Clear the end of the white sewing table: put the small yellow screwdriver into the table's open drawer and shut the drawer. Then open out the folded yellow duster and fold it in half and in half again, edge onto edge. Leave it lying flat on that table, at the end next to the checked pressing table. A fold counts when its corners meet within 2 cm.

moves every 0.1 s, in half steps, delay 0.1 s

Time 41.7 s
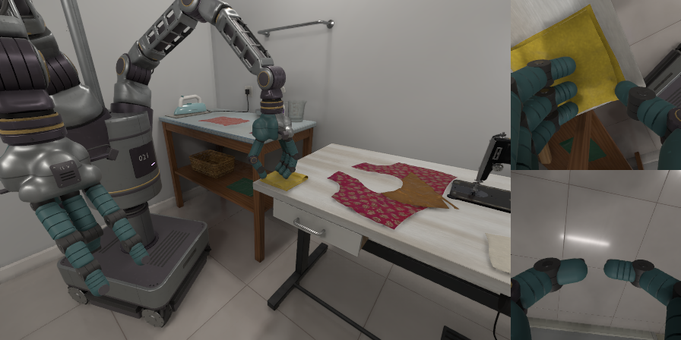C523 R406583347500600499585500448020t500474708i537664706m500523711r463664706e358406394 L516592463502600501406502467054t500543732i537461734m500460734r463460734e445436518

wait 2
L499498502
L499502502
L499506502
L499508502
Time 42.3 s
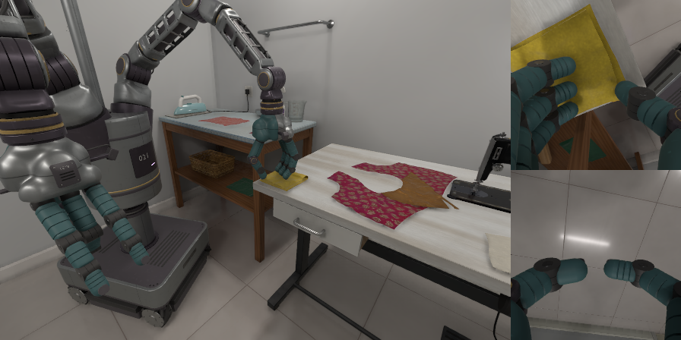C523 R406583347500600499585500448020t500474708i537664706m500523711r463664706e358406394 L516594463502600501406502467054t500543732i537461734m500460734r463460734e446437518

L499508502
L499506502
L499506502
L499506502
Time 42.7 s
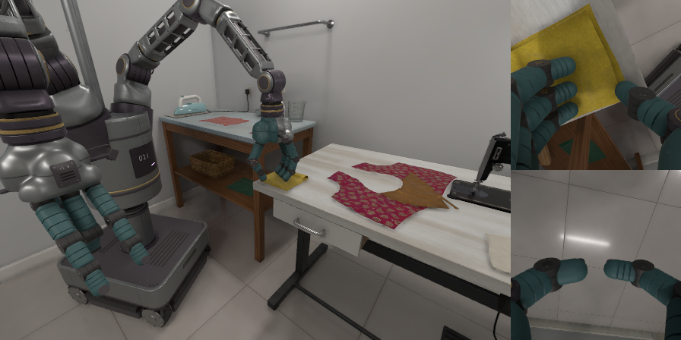C523 R406583347500600499585500448020t500474708i537664706m500523711r463664706e358406394 L516595463502600501406502467054t500542732i537461734m500460734r463460734e446438518

L499496502
hold
hold
hold
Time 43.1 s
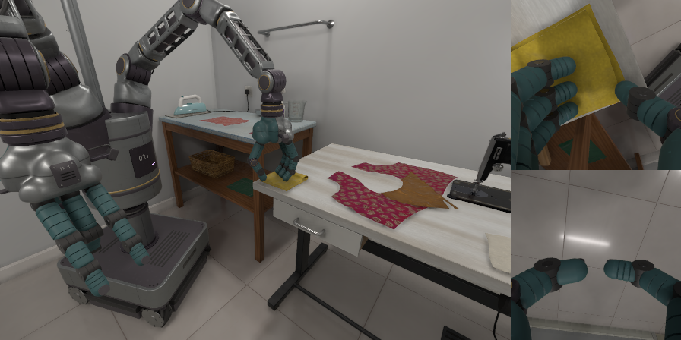C523 R406583347500600500585500448020t500474708i537664706m500523711r463664706e358406394 L516595463502600501406502467054t500542731i537461734m500460734r463460734e446438518

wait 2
L499498502
L499500502t500500501
L501500504t500503501i500497500m500497500r500498500
L503502503t500504501
L505502505t500507500i500495500m500495500r500495500
